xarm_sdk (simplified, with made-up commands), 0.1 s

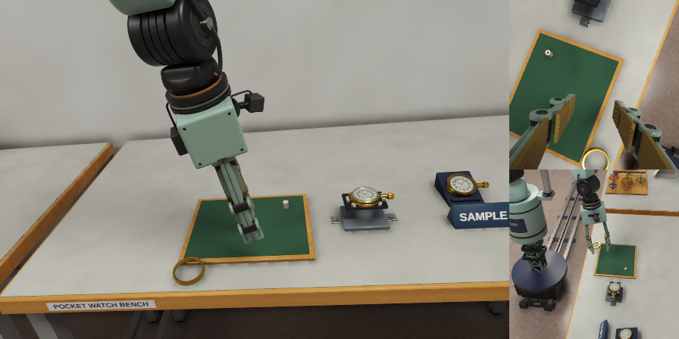R 437 620 96, 16 15 -98, 24 -97 -10, 67. Camera 515 73 489, -9 87 -48, 99 5 -9
arm.set_servo_cartesian([437.0, 619.6, 95.7, -173.9, -11.0, 12.7])
arm.set_gripper_position(324)

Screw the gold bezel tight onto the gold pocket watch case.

arm.set_servo_cartesian([385.3, 596.0, 86.7, -173.6, -4.7, 12.2])
arm.set_gripper_position(331)
